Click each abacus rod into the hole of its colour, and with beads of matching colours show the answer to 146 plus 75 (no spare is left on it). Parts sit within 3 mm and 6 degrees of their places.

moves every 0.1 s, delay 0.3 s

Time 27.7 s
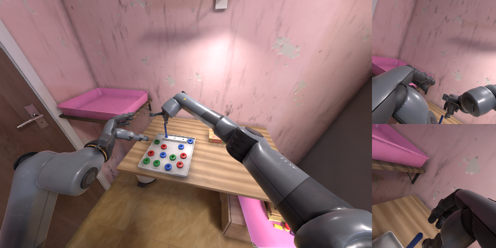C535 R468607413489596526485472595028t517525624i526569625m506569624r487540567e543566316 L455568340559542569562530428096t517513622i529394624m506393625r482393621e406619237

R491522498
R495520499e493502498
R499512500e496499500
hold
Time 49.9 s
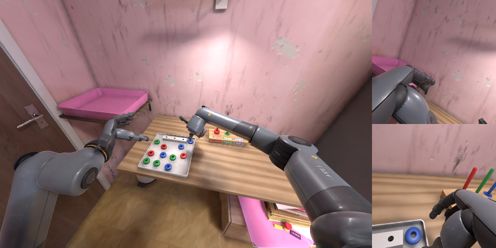C535 R506629397470593522567504574033t517512623i527580625m506543575r487540567e572572313 L455568340559542569562530428096t517513622i529394624m506393625r482393621e406619237

R450508492501487501500
R454508492500488500500
R465507493500491500500
R477506495501494501500
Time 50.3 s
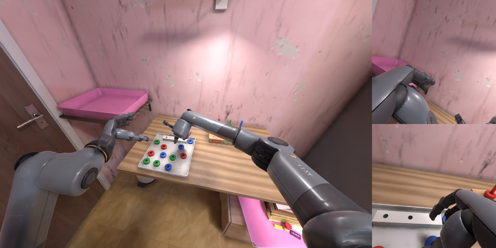C535 R483631394465592517551504586033t517512623i527580625m506543575r487540567e559574315 L455568340559542569562530428096t517513622i529394624m506393625r482393621e406619237

R490504497501497501500
hold
hold
hold
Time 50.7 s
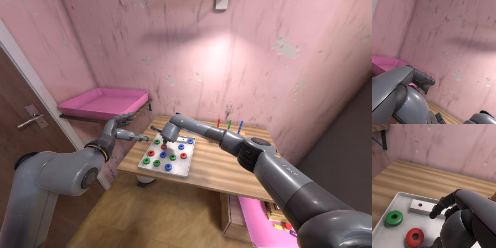C535 R469634391463592513540503592033t517512623i527580625m506543575r487540567e552575315 L455568340559542569562530428096t517513622i529394624m506393625r482393621e406619237

R494505503
R490511505
R489517505
R492520505500500500500
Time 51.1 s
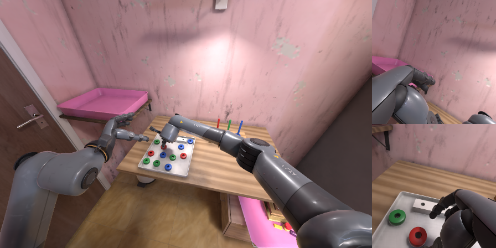C535 R469635391463592513540503592033t517512623i527580625m506543575r487540567e550576315 L455568340559542569562530428096t517513622i529394624m506393625r482393621e406619237

R496518503
R499513501
R500506499
hold
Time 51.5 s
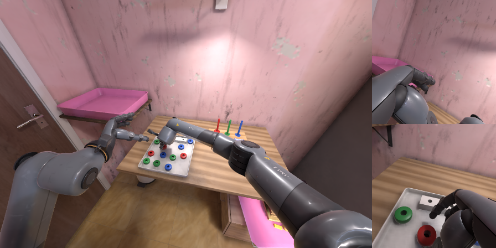C535 R465642393463592513540504592033t517512623i527580625m506543575r487540567e543578313 L455568340559542569562530428096t517513622i529394624m506393625r482393621e406619237

hold
hold
Rt500506500i499494500
Rt500512500i499489500
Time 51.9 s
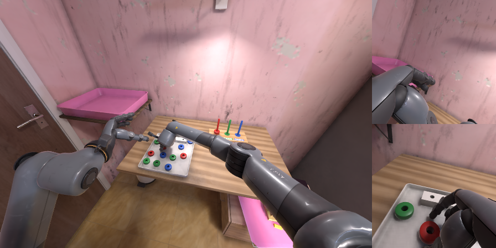C535 R464645393463592513540503592033t517512623i527580625m506543575r487540567e543579313 L455568340559542569562530428096t517513622i529394624m506393625r482393621e406619237

R500500500t500512500i499488500
Rt500509500i499494500
Rt501501500i500496499
Rt501509498i499488496m500500498r500500498
Rt502517496i498480494m500500497r500500497
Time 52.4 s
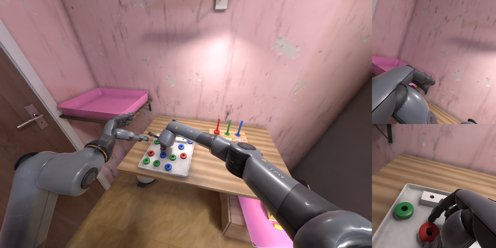C535 R464645393463592513540503592020t516520624i526572626m506543575r487540567e543579313 L455568340559542569562530428096t517513622i529394624m506393625r482393621e406619237

Rt502520495m500500497r500500497
R500495500t502522495i498480494m500500497r500500497
R501486500t503521495m500500497r500500497
R507480502500501500500m500500497r500500497
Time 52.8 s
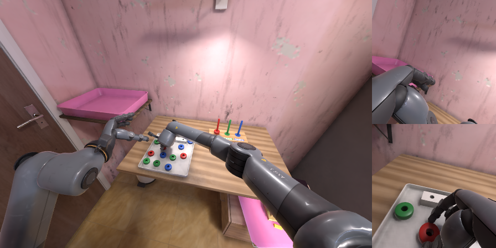C535 R464645393463592513540503592019t516521623i526569625m506543572r487540564e543579313 L455568340559542569562530428096t517513622i529394624m506393625r482393621e406619237

R517479505500503500500m500500497r500500497e517495503
R529479508500507500500
R539479511500510500500m500500497r500501497
R544478512500511500500
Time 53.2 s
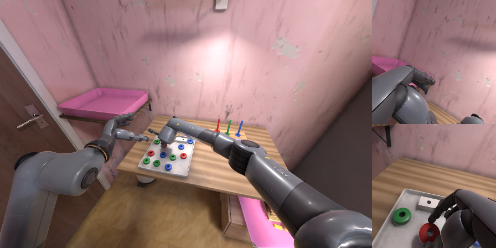C535 R468637395463592514542503591019t515521623i526569625m506544568r487540560e548576314 L455568340560542569562530428096t517513622i529394624m506393625r482393621e406619237

R544478512500512500500
R544477512499512500500t505521495m500501498r500501499
R544477512499512500500
R545477513500512499500
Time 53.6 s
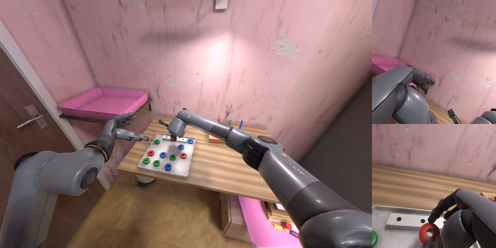C535 R486628400466592520556503583019t515521623i526569625m506544565r487541557e559572315 L455568340559542569562530428096t517513622i529394624m506393625r482393621e406619237

R544478513500512499500e519491497
R544478513500512500500e517493497
R544478512500511500500
R544478512500511500500
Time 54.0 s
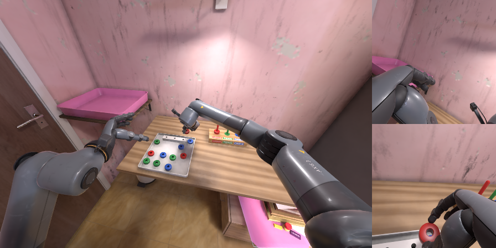C535 R506618405470592525570503571019t516521623i526569625m506545564r487542557e569567315 L455568340559542569562530428096t517513622i529394624m506393625r482393621e406619237

R545479513500512500500
R546480513500512500500
R545482513500512499500
R546485513500512499500
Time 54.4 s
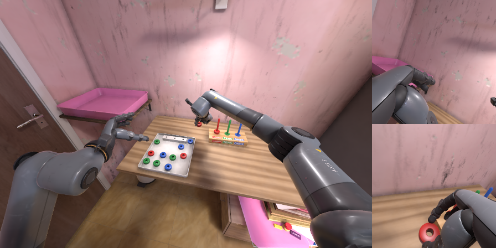C535 R526608411474592530582504557019t516521623i526569625m506545564r487542557e575562313 L455568340559542569562530428096t517513622i529394624m506393625r482393621e406619237

R545490513500511500500
R538495511500509500500
R527499508500507500500
R515501505500504499500
